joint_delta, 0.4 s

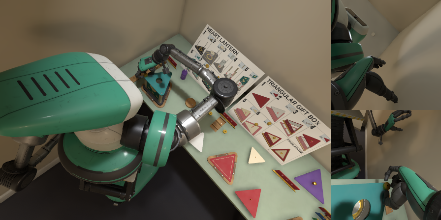R joints 104 44 -102 103 125 -60 -64, 426 -46 129, 2 1 -100, -35 94 1, 12, tips 10 28 106, 26 67 108, 7 44 72, -10 40 64, -22 40 57. L joints -54 14 1 133 20 87 -73, 223 305 240, 53 65 54, 3 62 -78, 96, tips 15 12 123, 21 -106 124, 4 -106 125, -13 -107 122, -28 -104 102. Torso joints 238. Base. Camera -99 -195 945, 40 0 -92, 22 -97 10

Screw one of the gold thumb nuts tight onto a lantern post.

R500500500500500500500488t498510500i501489499m500500499r500500500l500500499 Lt500500500 B500500500
